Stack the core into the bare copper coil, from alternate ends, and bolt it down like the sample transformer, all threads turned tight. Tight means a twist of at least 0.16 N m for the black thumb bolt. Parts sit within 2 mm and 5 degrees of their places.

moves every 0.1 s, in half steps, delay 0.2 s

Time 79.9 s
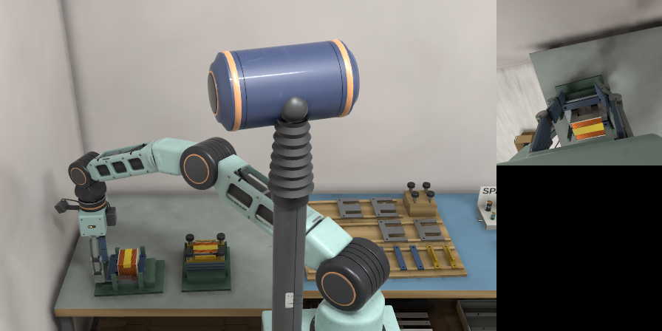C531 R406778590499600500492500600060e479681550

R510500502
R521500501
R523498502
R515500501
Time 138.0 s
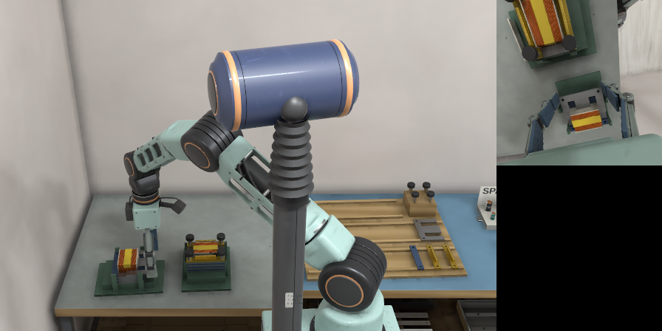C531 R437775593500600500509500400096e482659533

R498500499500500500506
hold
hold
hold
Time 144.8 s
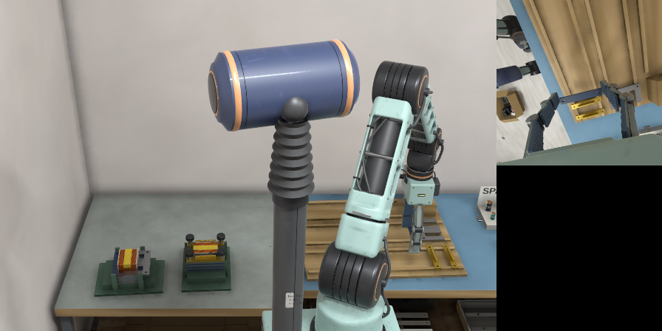C531 R598764606500600501510499600096e565635546

R381494488499564502500
R380500489500564500500
R378500489500564500500
R380500489499564502500
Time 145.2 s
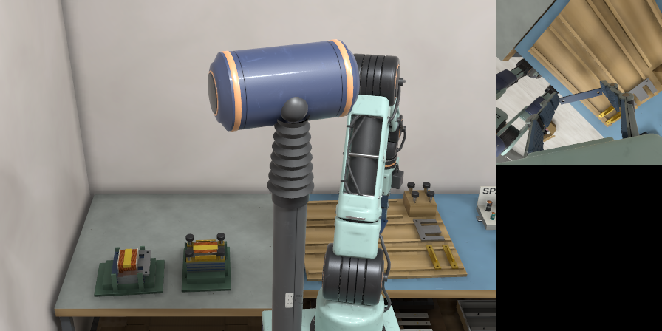C531 R572759604500600500553499585096e552631540

R380500489499564502500
R380500489499564502500
R378500489499564502500
R378500489499566502500
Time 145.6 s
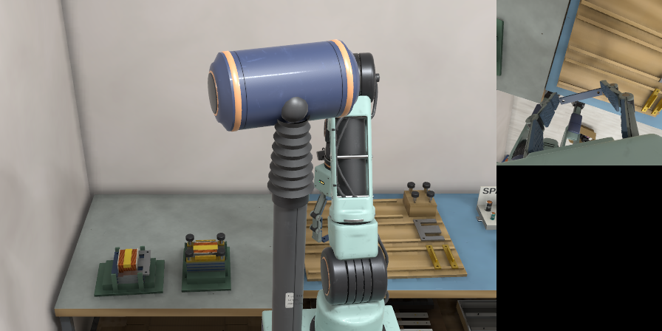C531 R545759602501600500587499550096e541630537

R380500489500566500500
R381500488500564500500
R379500487501564503500e441510491
R380500489501564503500
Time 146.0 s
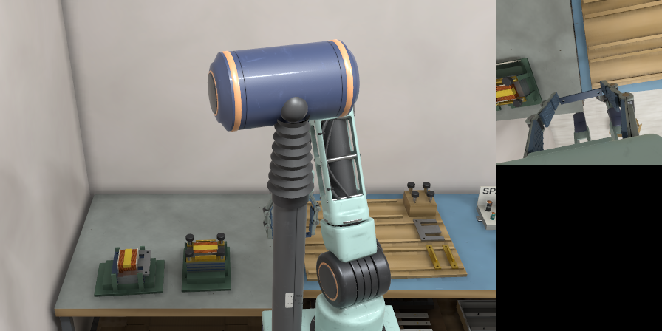C531 R518759600501600500600499503096e530631536

R378500491500566500500
R380500489500564500500
R378500489501564503500
R378500489501564503500
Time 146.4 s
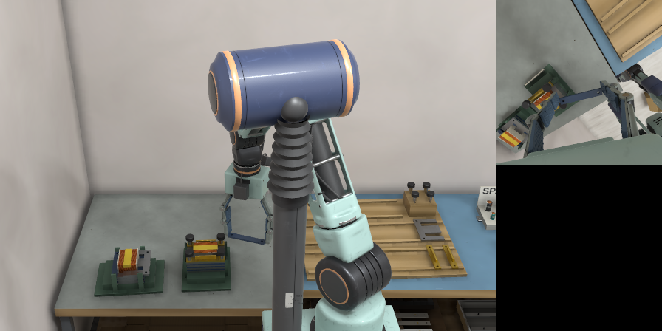C531 R491759597501600500589499455096e515635534

R380500489500564500500
R378500489500566500500
R379502487502564501500
R383508488502562501500
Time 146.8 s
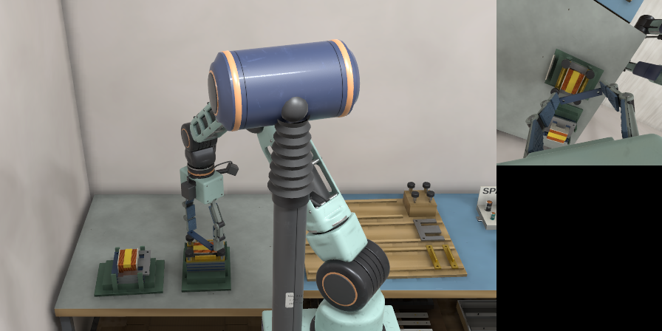C531 R465759595501600500558499418096e500642532

R398522492501554503500
R419536493501544503500
R452538497501528503500
R481534499
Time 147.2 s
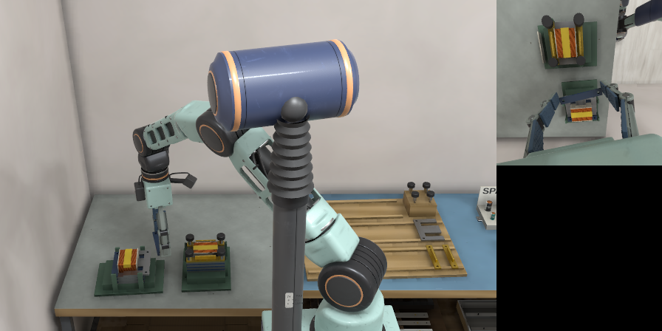C531 R440762593501600500517500402096e486654531

R497520501501502503500
R502506501
hold
hold
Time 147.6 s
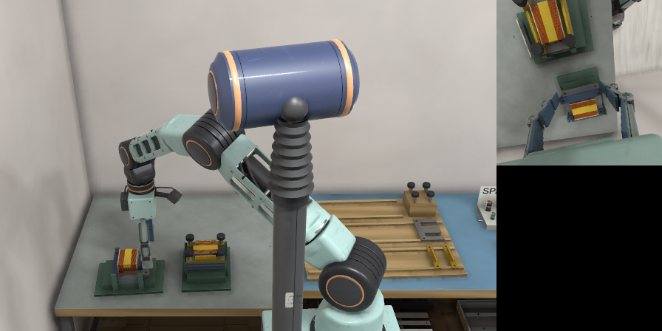C531 R436768593500600501509501400096e484657531

hold
hold
R502512501500502500500
R502524501
R500528500
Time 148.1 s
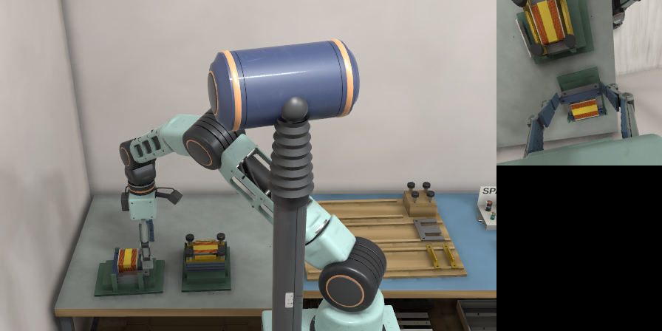C531 R436769593500600501508501400096e483657531

R499522502
R500514500500500500500
R500506500500500500510
R500502500500500500507
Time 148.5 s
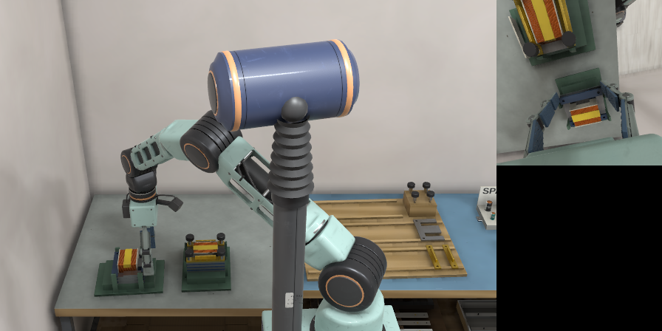C531 R436774593500600501508501400096e482659532

hold
hold
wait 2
R506506500
R515512501
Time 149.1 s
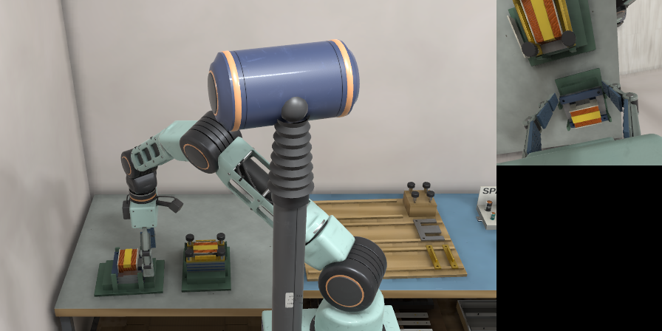C531 R436774593500600501508501400103e482659533

R518514503
R516512502
R509506499
R504502500
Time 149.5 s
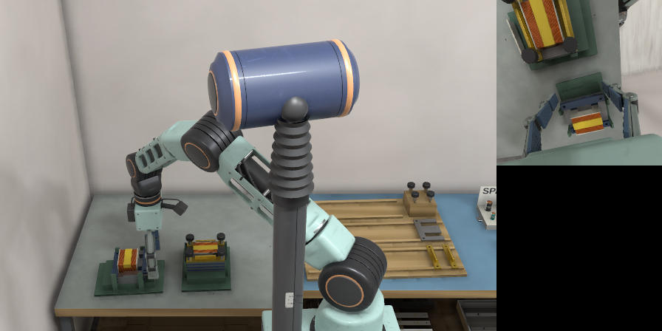C531 R440777593500600500508500400103e483659533

hold
hold
R500500500500500500460
R500500500500500500460
R500500500500500500460
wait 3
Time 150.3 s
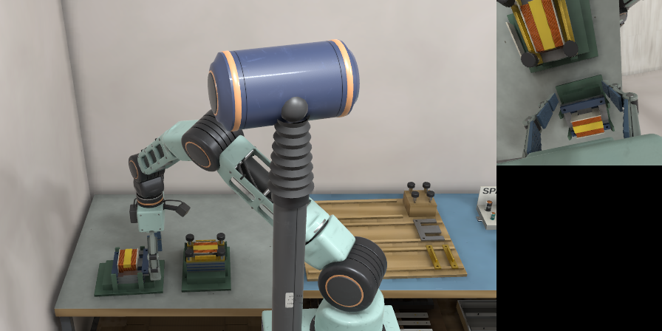C531 R440777593500600500508500400103e483659533

R500500500500500500461
hold
hold
hold
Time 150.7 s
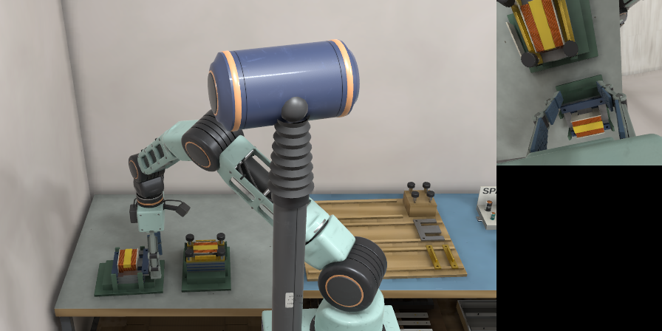C531 R440777593500600500508500400068e483659533

R498500499
R487500500
R479502499
R480502497
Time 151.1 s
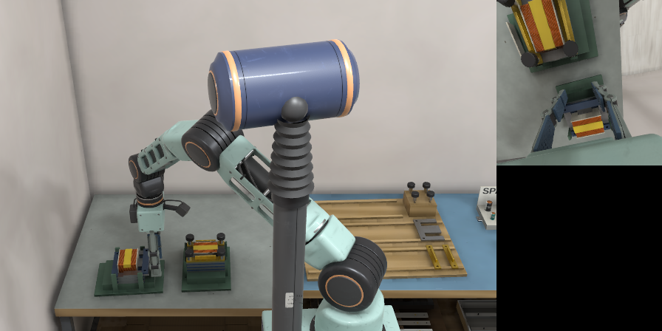C531 R440777593500600500508500400060e482659533

R484500496
hold
R497500501
hold
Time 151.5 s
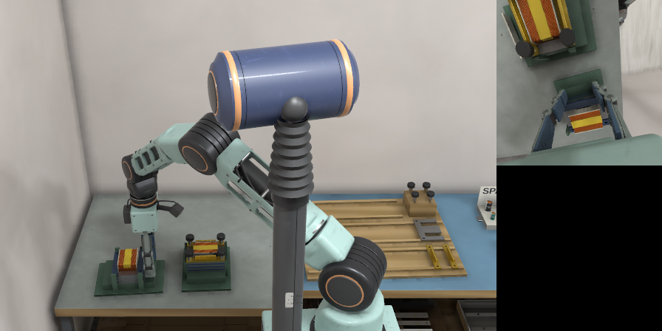C531 R436777592500600500508500400060e481661533

hold
R502480501
R508458501500498500500
R526434505500490500500
